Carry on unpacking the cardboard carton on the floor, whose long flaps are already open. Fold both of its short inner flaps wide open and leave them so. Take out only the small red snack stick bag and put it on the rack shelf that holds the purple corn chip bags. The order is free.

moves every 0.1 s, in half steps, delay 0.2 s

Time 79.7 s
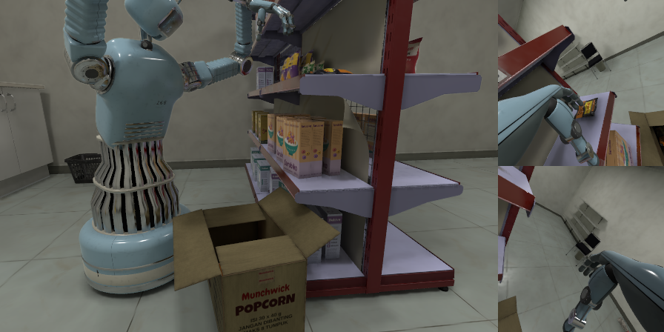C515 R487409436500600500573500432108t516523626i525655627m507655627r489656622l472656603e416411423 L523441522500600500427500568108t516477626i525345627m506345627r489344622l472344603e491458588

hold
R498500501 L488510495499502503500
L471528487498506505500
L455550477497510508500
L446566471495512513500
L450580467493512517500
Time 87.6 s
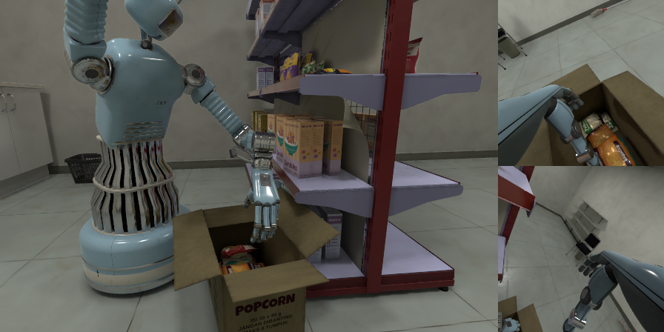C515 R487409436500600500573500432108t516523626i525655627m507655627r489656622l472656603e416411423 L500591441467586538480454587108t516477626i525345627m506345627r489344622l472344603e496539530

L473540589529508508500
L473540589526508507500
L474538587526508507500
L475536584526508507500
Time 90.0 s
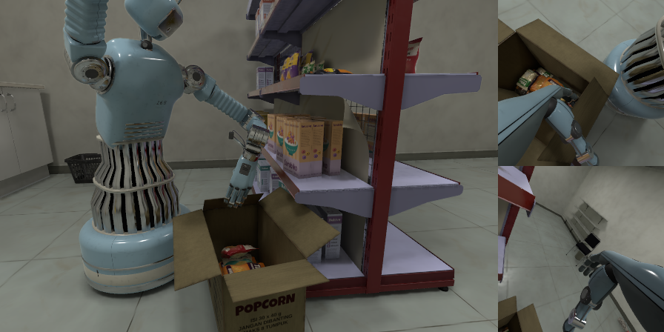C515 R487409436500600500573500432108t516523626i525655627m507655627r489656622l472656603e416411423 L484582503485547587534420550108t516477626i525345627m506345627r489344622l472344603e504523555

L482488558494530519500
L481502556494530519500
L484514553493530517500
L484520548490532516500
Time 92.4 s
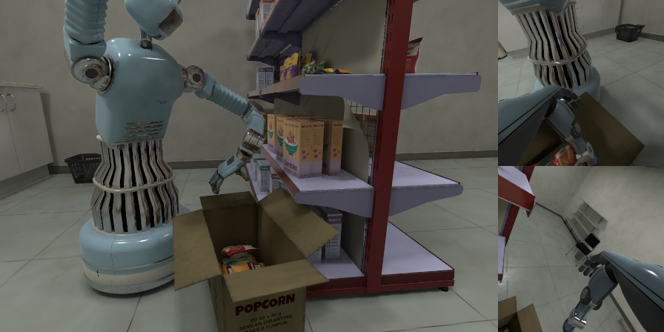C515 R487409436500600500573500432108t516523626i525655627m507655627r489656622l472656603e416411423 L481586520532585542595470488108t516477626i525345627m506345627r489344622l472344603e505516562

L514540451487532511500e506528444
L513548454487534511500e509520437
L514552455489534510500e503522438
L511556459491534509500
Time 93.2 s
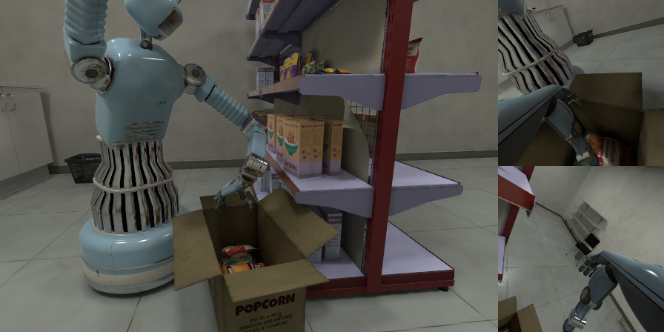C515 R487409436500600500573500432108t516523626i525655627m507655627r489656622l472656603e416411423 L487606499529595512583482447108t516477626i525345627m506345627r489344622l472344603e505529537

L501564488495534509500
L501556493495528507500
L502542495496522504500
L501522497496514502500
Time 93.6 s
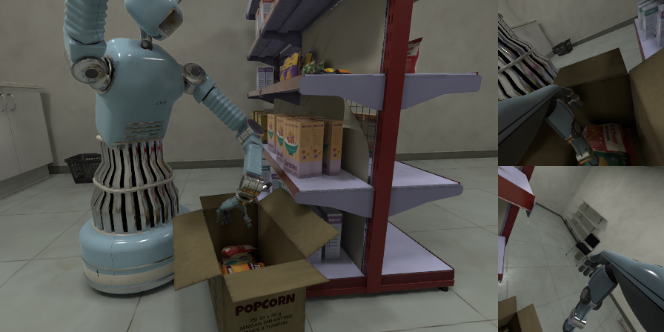C515 R487409436500600500573500432108t516523626i525655627m507655627r489656622l472656603e416411423 L488620495523597501567485427108t516477626i525345627m506345627r489344622l472344603e500535526

hold
L498500501500500500500
L498500501
hold
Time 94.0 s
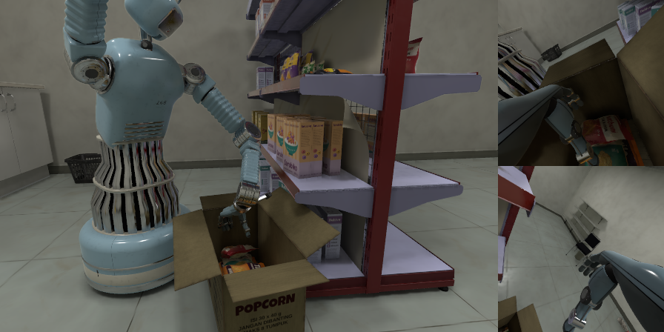C515 R487409436500600500573500432108t516523626i525655627m507655627r489656622l472656603e416411423 L488626494521598497559485421108t516477626i525345627m506345627r489344622l472344603e498537522

L500502500
L502522504501500497500
L503544505501502497500
L501562506502504495500
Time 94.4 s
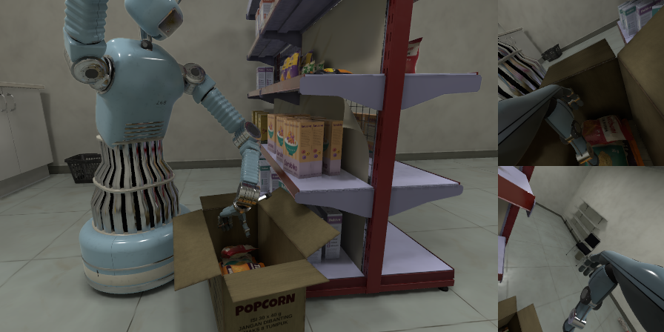C515 R487409436500600500573500432108t516523626i525655627m507655627r489656622l472656603e416411423 L488627494521598497559485421108t516477626i525345627m506345627r489344622l472344603e498537522

L499570507501504493500
L498566510499504494500
L498558510500506496500
L497550508500506496500
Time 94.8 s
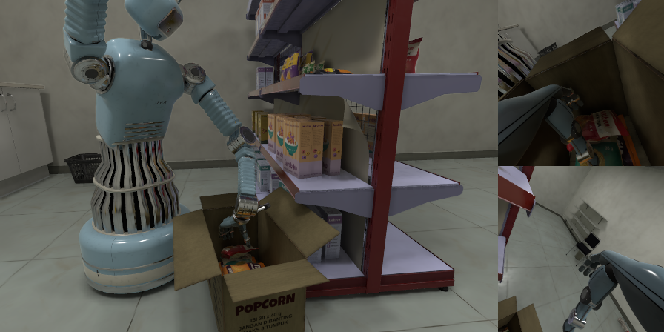C515 R487409436500600500573500432108t516523626i525655627m507655627r489656622l472656603e416411423 L488639496524597498557484419108t516477626i525345627m506345627r489344622l472344603e491541516

L497542504499504494500
L499532503
L498522501498504496500
hold
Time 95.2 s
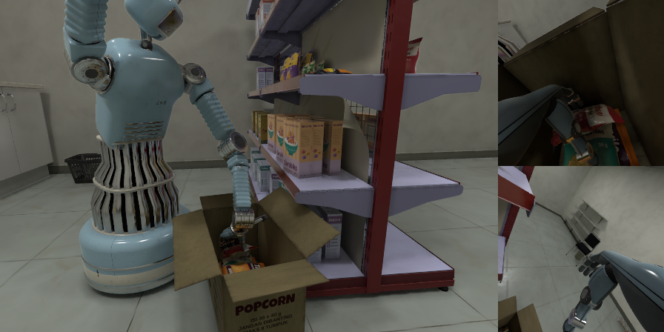C515 R487409436500600500573500432108t516523626i525655627m507655627r489656622l472656603e416411423 L488651497527596497554482417108t516477626i525345627m506345627r489344622l472344603e483545509

L498502501
hold
L500500500
hold
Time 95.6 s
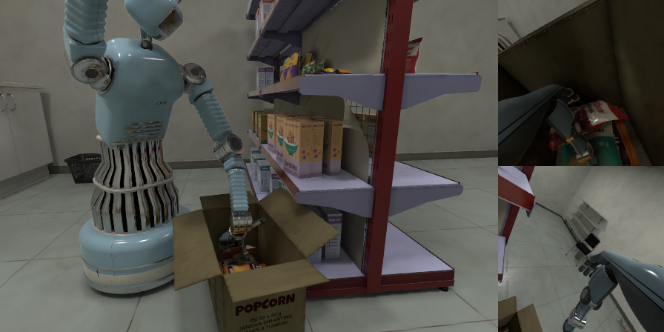C515 R487409436500600500573500432108t516523626i525655627m507655627r489656622l472656603e416411423 L488654497529596496552481417108t516477626i525345627m506345627r489344622l472344603e480546507

Lt500498500i500502500m500502500r500502500l500501501
Lt500495500i500505500m500505500r500505500l500503502
L500500500t500495500i500505500m500505500r500505500l500503502
L500502500t500495500i500505500m500505500r500505500l500502502
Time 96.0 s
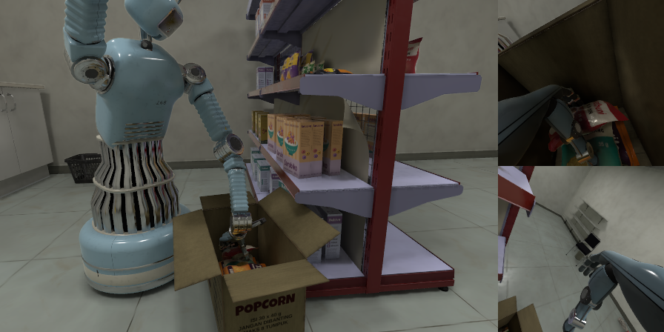C515 R487409436500600500573500432108t516523626i525655627m507655627r489656622l472656603e416411423 L488654497529596496552481417108t516477626i525345627m506345627r489344622l472344603e480546507

L500502500t500496502i500505500m500505500r500505500l500506501
L500502500t500496501i500505500m500505500r500505500
Lt500494500i500505500m500505500r500505500
Li500505500m500505500r500505500l500504499
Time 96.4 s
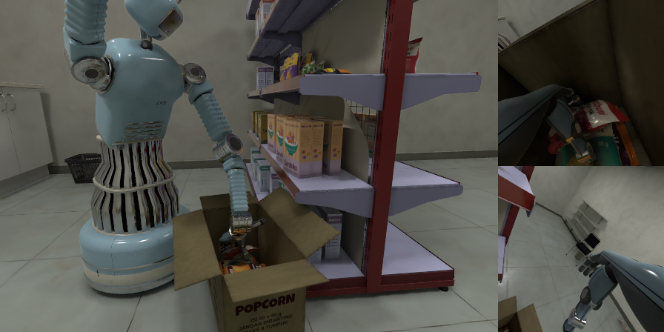C515 R487409436500600500573500432108t516523626i525655627m507655627r489656622l472656603e416411423 L488654497529596496552481417102t516471627i525352627m506352627r489351622l472349607e480546506

Li500505500m500505500r500505500l500504500
L500500500t500497498i500505500m500505500r500505500l500505500
Lt500496499i500505500m500505500r500505500l500504500
Li500505500m500505500r500506500l500504500
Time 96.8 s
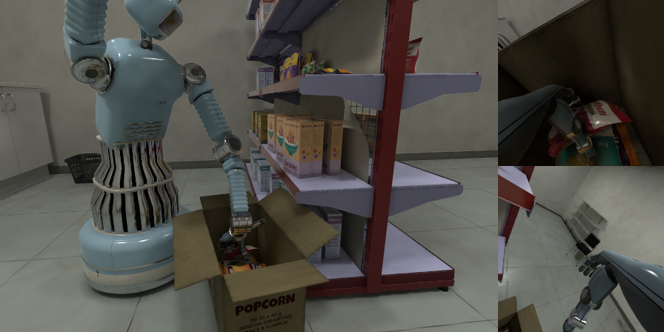C515 R487409436500600500573500432108t516523626i525655627m507655627r489656622l472656603e416411423 L488655497529596496552481417092t516467628i525358627m506358627r489357622l472357607e479546506

Lt500495500i500505500m500505500r500506500l500504500
Li500506500m500505500r500506500l500504500
Lt500495500i500506500m500505500r500506500l500504499
Lt500495500i500506500m500505500r500506500l500504499
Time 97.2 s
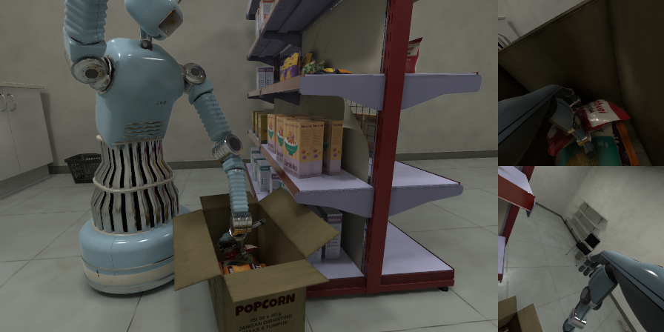C515 R487409436500600500573500432108t516523626i525655627m507655627r489656622l472656603e416411423 L488655498529596496552481417082t516463627i525364627m506364627r489364622l472362607e479546506

Lt500495500i500506500m500505500r500506500l500504500
Lt499495500i500506500m500505500r500506501l500505500
Lt499495500i500506500m500505500r500506501l500505500
Lt499495500i500506500m500505500r500505500l500505500
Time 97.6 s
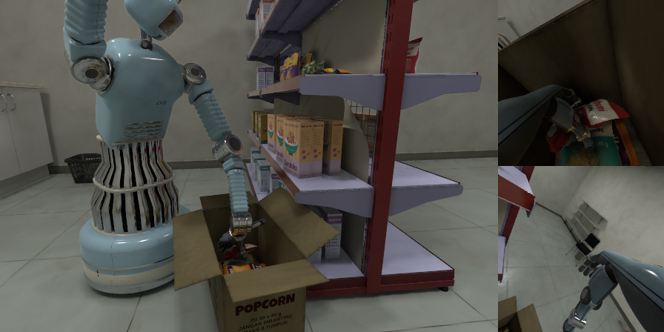C515 R487409436500600500573500432108t516523626i525655627m507655627r489656622l472656603e416411423 L488655497529596496552481417069t517455628i525370627m506370627r489371622l472367606e479546506

Lt500495500i500506500m500505500r500505500l500505500
Lt500495500i500506501m500505500r500505500l500505500
Lt500501500i500505500m500505500r500505500l500505500
Li500505500m500505500r500505500l500506500
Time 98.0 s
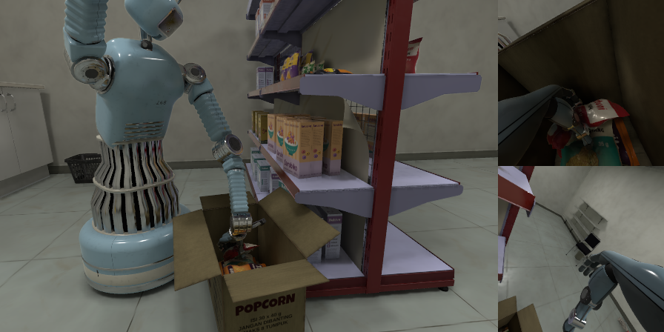C515 R487409436500600500573500432108t516523626i525655627m507655627r489656622l472656603e416411423 L488655498529596496552481417058t516450628i525376627m506376627r489377622l472373606e479546506

L500498500i500505500m500505500r500505500l500506500
Li500505500m500505500r500505500l500506500
L500498500i500505500m500505500r500505500l500506500
Li500505500m500505500r500505500l500506500
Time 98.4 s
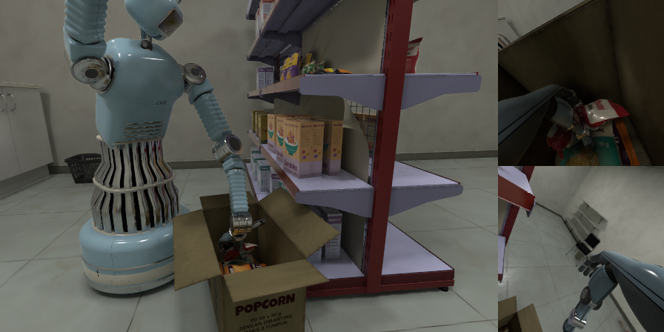C515 R487409436500600500573500432108t516523626i525655627m507655627r489656622l472656603e416411423 L488654497529596496552481417054t516452628i525380627m506381627r489382623l472380606e479546506

L500498500i501500500m500505500r500505500l500506500
L500496500i500499500m500505500r500505500l500506500
Lm500505500r500505500l500506500
Lm500505500r500505500l500506500
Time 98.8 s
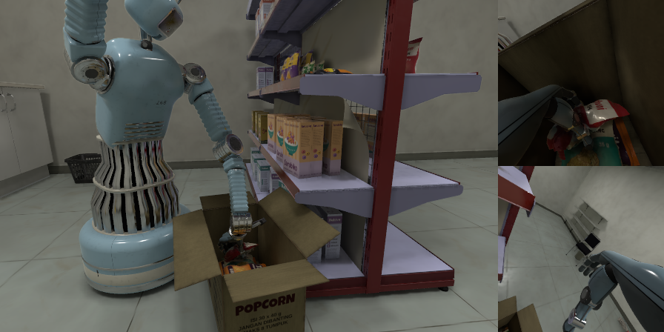C515 R487409436500600500573500432108t516523626i525655627m507655627r489656622l472656603e416411423 L488654497529596496552481417051t516452628i525383627m506386628r489388623l472387606e480546506

L500498500m500505500r500505499l501506500
Lm500505499r500505499l501506500
Lm500505499r500505500l500505500
L500498500m500505499r500505500l500505500
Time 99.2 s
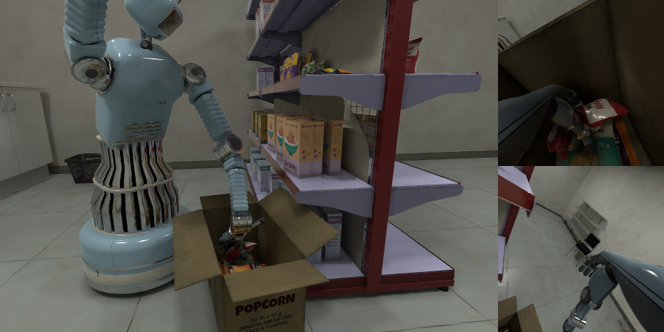C515 R487409436500600500573500432108t516523626i525655627m507655627r489656622l472656603e416411423 L488654497529596496552481417049t516452628i525382627m506391628r489393623l472394606e480546507

L500496500m500505500r500505500l500505500
Lm500505500r500505500l500505500
L500498500m500505500r500505500l500505500
L500498500m500505499r500505500l500505500
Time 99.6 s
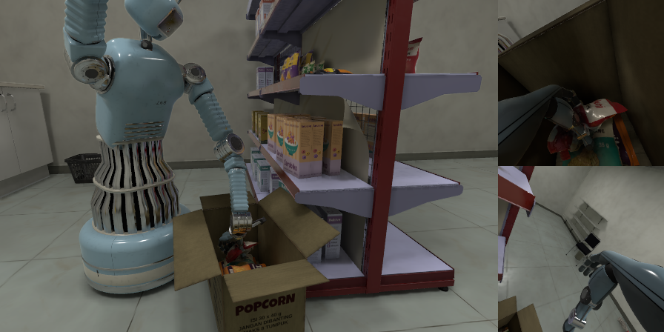C515 R487409436500600500573500432108t516523626i525655627m507655627r489656622l472656603e416411423 L488653497529596496552481417047t516452628i525382627m506395627r489398623l472400606e481546507

L500496500m500506499r500506499l501505500
L501490497498494501500r500506499
L502484495496484500500m500505499r500506499
L501470493493476499500m500505500l500501500
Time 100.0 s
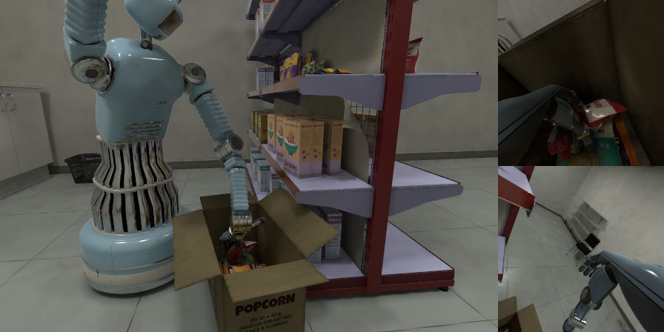C515 R487409436500600500573500432108t516523626i525655627m507655627r489656622l472656603e416411423 L488653497529596496552481417045t516452628i525382627m506399628r489404623l472405606e481546508

L500454491491470500500m500505500
L502444490489466501500t500508498m500505499
L499438489487466502500t500511498m500506499r500502500
L496434488487466502500m500505499e541472565
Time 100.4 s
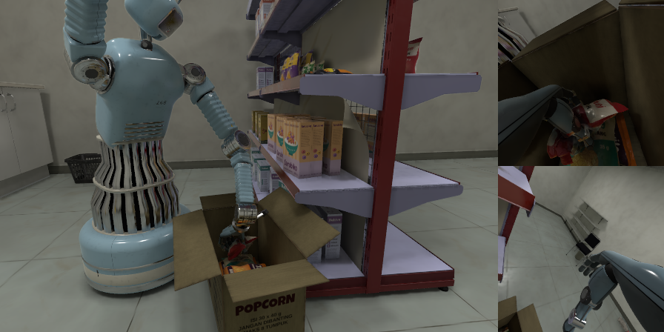C515 R487409436500600500573500432108t516523626i525655627m507655627r489656622l472656603e416411423 L488646496530595496565477427042t516451629i525382627m506404628r489408623l472407606e488544517

L494432487487466502500t499481501i500501500m500500499r500491500l500490500
L492432488487466502500t499466497i500503500m500500499
L488432490488466504500t500464496i500505500
L487432491487466504500
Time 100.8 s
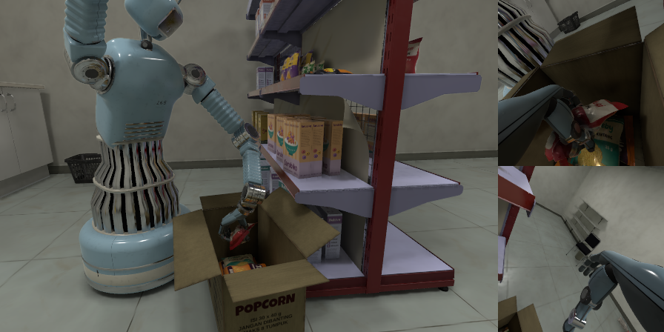C515 R487409436500600500573500432108t516523626i525655627m507655627r489656622l472656603e416411423 L487632493530595495581471448043t517454629i525382627m506408628r489407623l472405607e497538531

L489432492487466504500
L492442493488470504500
L493454495490476503500
L495472498495486503500
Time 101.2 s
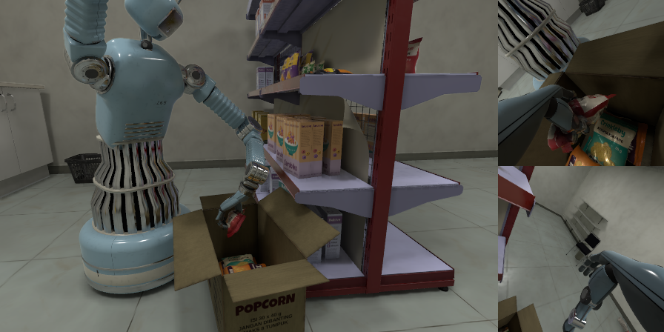C515 R487409436500600500573500432108t516523626i525655627m507655627r489656622l472656603e416411423 L485617491530595493591470473014t517425627i525384628m507403628r489399623l472396606e500532545

L499488498
L499498498
hold
hold
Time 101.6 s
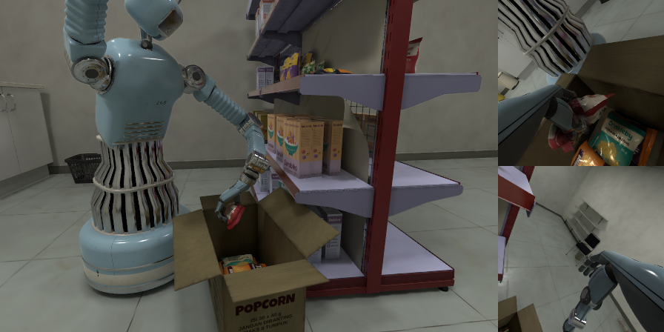C515 R487409436500600500573500432108t516523626i525655627m507655627r489656622l472656603e416411423 L484611490529595492594470485014t517424627i525385627m507403628r489399623l472396606e501529551

L497482499495492503500
L495462498490482503500
R498498501 L495446498488474504500
L494436496487468504500
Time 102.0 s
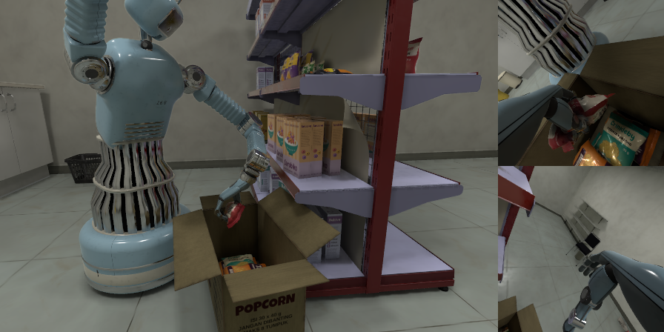C515 R487409436500600500573500432108t516523626i525655627m507655627r489656622l472656603e416411423 L483608490528595491595471490014t517424627i525385627m507403628r489399623l472396606e501528553

L494430496485466505500
L495428498486466507500
L497426499486466507500
L499424498486466507500
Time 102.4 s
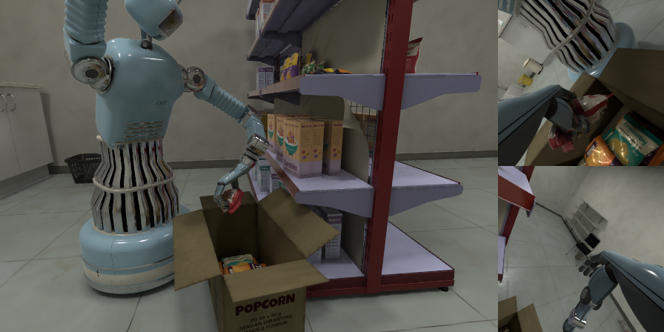C515 R487409436500600500573500432108t516523626i525655627m507655627r489656622l472656603e416411423 L482594489528595488595474516013t517424627i525385627m507403628r489399623l472396606e500520565

L502422499487466506500
L505418497487466506500
L508414498487466506500
L513410498488466508500
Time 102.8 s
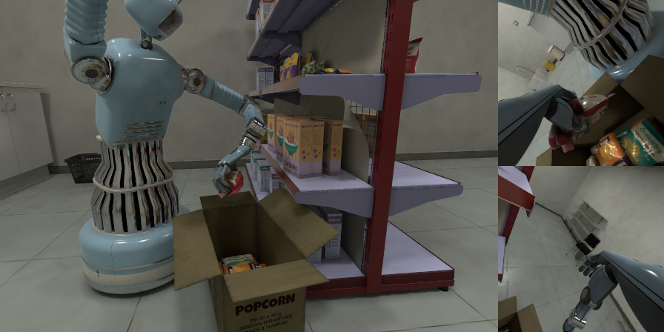C515 R487409436500600500573500432108t516523626i525655627m507655627r489656622l472656603e416411423 L482577489527595486589481542013t517424627i525385627m507403628r489399623l472396606e499509577

L517406498488466508500
L522404500490466507500
L526400503490468507500
L531398505492470506500
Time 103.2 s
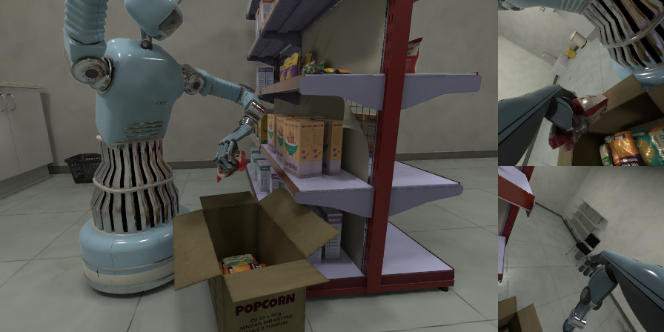C515 R487409436500600500573500432108t516523626i525655627m507655627r489656622l472656603e416411423 L485557488525595484576491565013t517424627i525385627m507403628r489399623l472396606e494495587

L537398506494470505500
L538400510494470505500
L537400515492472506500
L536400518492472506500e474498515
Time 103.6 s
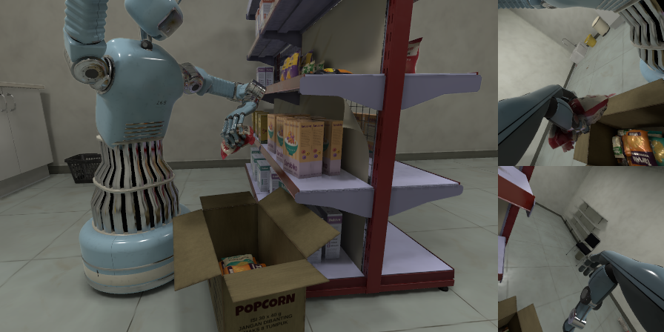C515 R487409436500600500573500432108t516523626i525655627m507655627r489656622l472656603e416411423 L492535489525596484559498580013t517424626i525385627m507403628r489399623l472396606e486491595

L537402522493472504500e477494516
L539402525491470504500e480498510
L539404530489470505500e480502510
L540404532487468506500e482498509
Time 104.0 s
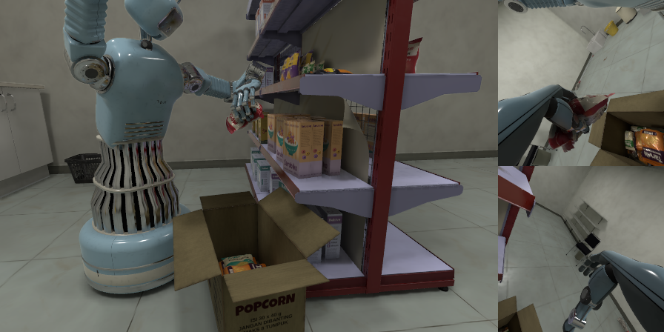C515 R487409436500600500573500432108t516523626i525655627m507655627r489656622l472656603e416411423 L499513494524596483541505591013t517424627i525385627m507403628r489399623l472396606e480491599

L545406536487468506500e485500510
L546410540486468507500e487496506
L552414541486466507500e488494508
L556418546486466507500e490490507
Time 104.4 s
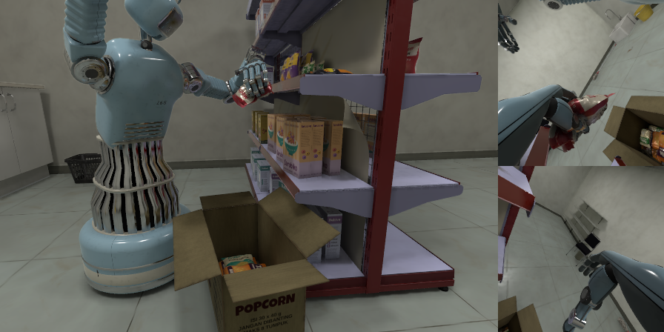C515 R487409436500600500573500432108t516523626i525655627m507655627r489656622l472656603e416411423 L508493500524595480519516597013t517424626i525385627m507403628r489399623l472396606e476490601

L560428549486466507500e491492509
L563436551486466507500e489490505
L568444551486466507500e495486503
L574450550486466507500e494484505
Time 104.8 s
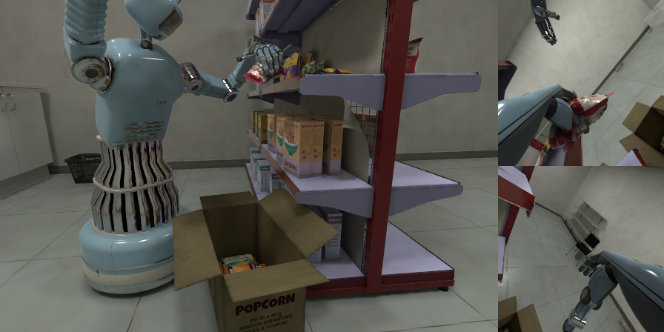C515 R487409436500600500573500432108t516523626i525655627m507655627r489656622l472656603e416411423 L521476510524594476493527596013t517424626i525385627m507403628r489399623l472396606e474489602

L579458552488466508500
L581466556489466510500
L586480553491464509500
L590492551493464508500
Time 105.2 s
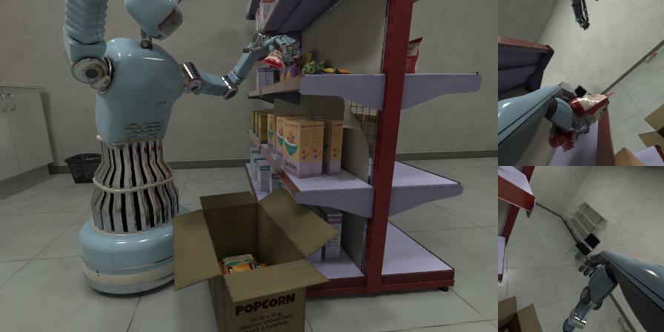C515 R487409437500600500573500432108t516523626i525655627m507655627r489656622l472656603e416411423 L537466521524593472468534588013t517424626i525385627m507403628r489399623l472396606e473485603

L587504549495466509500e503474501
L583514546498468510500
L573526540502472508500
L564534531504476507500
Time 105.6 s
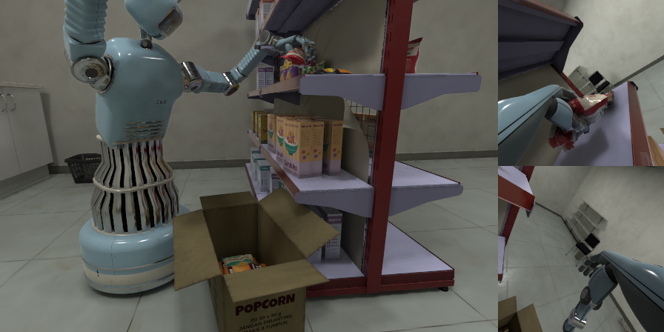C515 R487409436500600500573500432108t516523626i525655627m507655627r489656622l472656603e416411423 L556465532523594474444535575013t517424626i525385627m507403628r489399623l472396606e474480603

L548530525503480505500
L532524520502484504500
L523518515503488501500
L519514511503490501500
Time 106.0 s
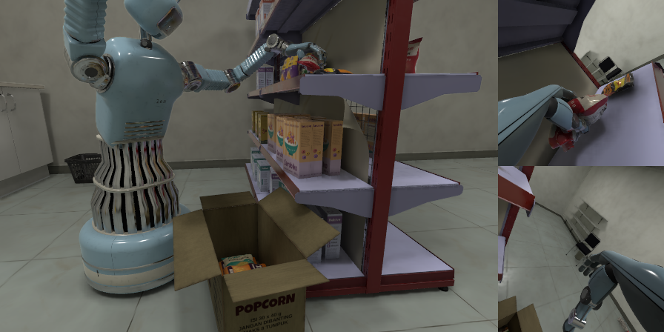C515 R487409436500600500573500432108t516523626i525655627m507655627r489656622l472656603e415411423 L568471539522595478430531565013t517424626i525385627m507403628r489399623l472396606e476477602

L510506506
hold
hold
hold
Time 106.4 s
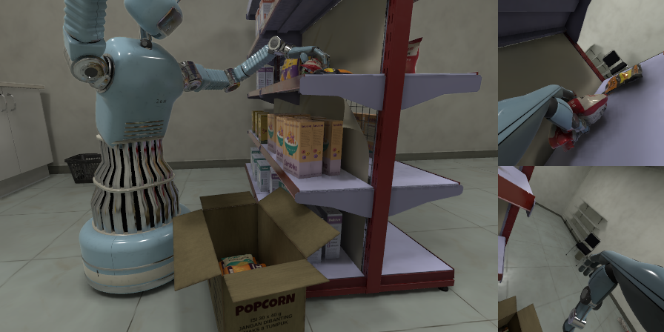C515 R487409436500600500573500432108t516523626i525655627m507655627r489656622l472656603e415411423 L572473541522596481427529561013t517424626i525385627m507403628r489399623l472396606e476476602

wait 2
Lt499503501i500496501m500496501r500494502l500494504
L500496500t498527504i500483502m501476504r500478503l500471507
Lt499542502i500467500m500458501r500455502l496454500
L499496498t500545498i500467498m499454496r500456498l500462494
Lt501530496m499467496l502481492
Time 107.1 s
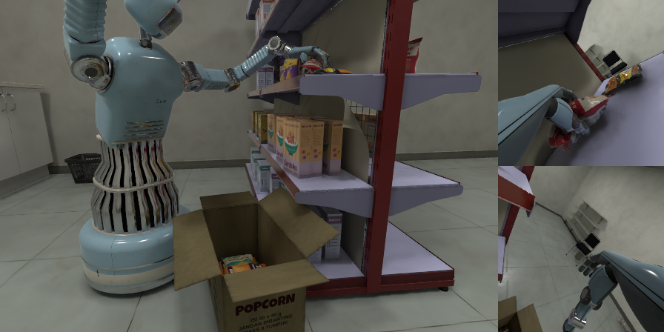C515 R487409436500600500573500432108t516523626i525655627m507655627r489656622l472656603e415411423 L572473541522596481427529561029t516432629i525378629m507395631r489390625l472386612e476476602

L498496501m500481497r500487496l503494495
L498496501499498498500t500505499i500498500l501496497
L496488502498496496500t500503499m500497499
L492478506496492496500
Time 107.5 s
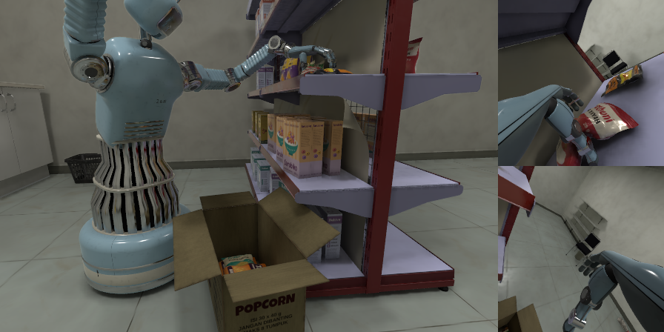C515 R487409436500600500573500432108t516523626i525655627m507655627r489656622l472656603e415411423 L572473541522596481427529561108t516476627i525346627m507347628r489346623l472347606e477476602

L482460509494492492500t500501499e479496508
L468448507493492490500t499500500
L447446506493494490500t499500500
L429448506493498490500t500501500
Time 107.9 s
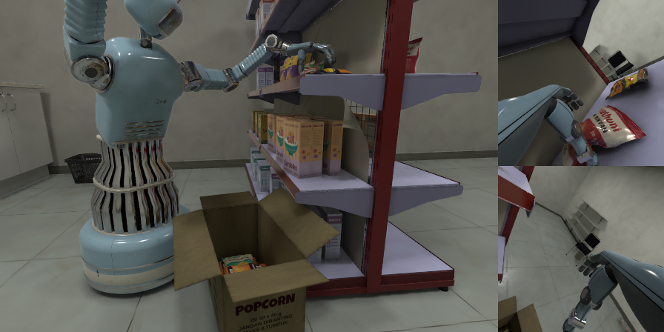C515 R487409436500600500573500432108t516523626i525655627m507655627r489656622l472656603e416411423 L570468542527594479425534557108t516477626i525345627m507344627r489344622l472344603e474476603

L415460504494500492500t501500500
L407470501495502494500
L402476500496504496500
L401480498496504497500
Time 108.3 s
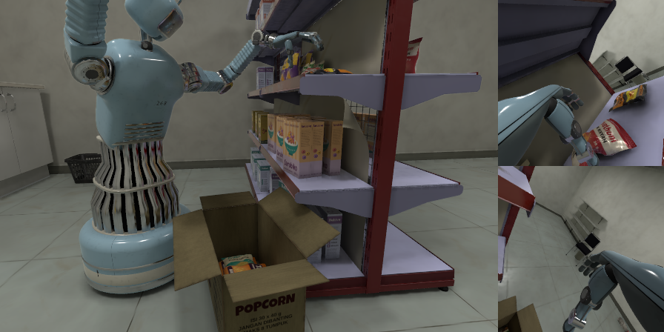C515 R487409436500600500573500432108t516523626i525655627m507655627r489656622l472656603e416411424 L556457543534591475426542552108t516478626i525345627m507344627r489344622l472344603e465479607

L400484496497504499500
L399486494497504499500e446518509
L399490494497504499500
L401492493498504501500
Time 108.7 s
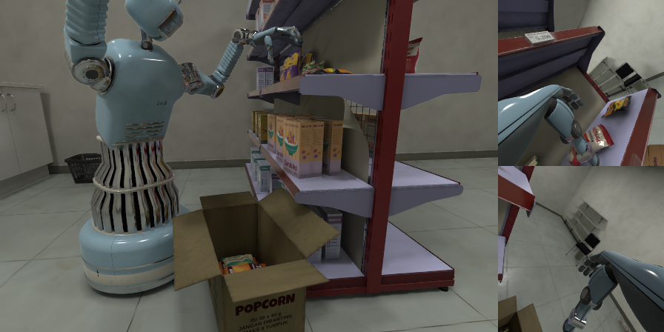C515 R487409436500600500573500432108t516523626i525655627m507655627r489656622l472656603e416411424 L535452543537589472429546552108t517477626i525345627m507344627r489344622l472344603e453484609

L416496492498504501500
L435496494498504501500
L463498498
hold
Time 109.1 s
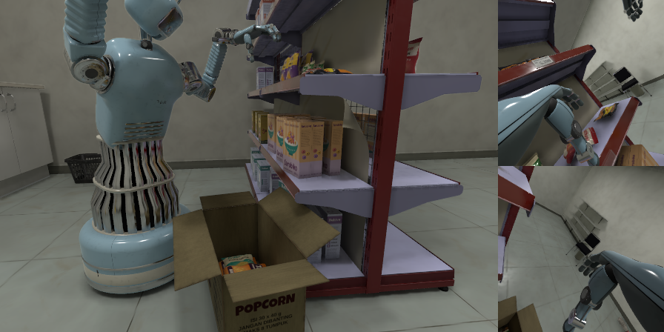C515 R487409436500600500573500432108t516523626i525655627m507655627r489656622l472656603e416411423 L515450541539587471430548553108t517477626i525345627m507344627r489344622l472344603e443488610

hold
hold
hold
hold
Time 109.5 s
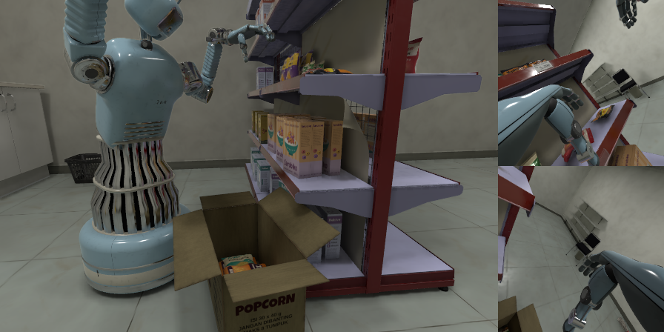C515 R487409436500600500573500432108t516523626i525655627m507655627r489656622l472656603e416411423 L510450541538587470430548553108t517477626i525345627m507344627r489344622l472344603e441490610

hold
hold
hold
hold
